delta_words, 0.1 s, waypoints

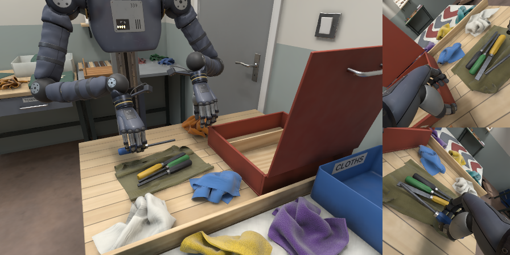R -179 434 692, 0 100 0, 53 0 -85, 17, tips 17 33 124, 22 65 125, 4 64 124, -12 62 122, -27 63 110. L 37 382 793, 0 100 0, -32 -1 95, 53, tips 15 -13 125, 21 -81 126, 4 -81 126, -13 -81 121, -28 -82 110. Base. Camera 1304, 0 46 89, 100 -1 0

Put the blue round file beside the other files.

R right 13 up 1 near 14 cw 1 close 14t501531486i499480493m500492496r500495498l500500500 L right 0 ccw 1 open 1t501501500i500500500m500500500r500500500l500501500 B500500501
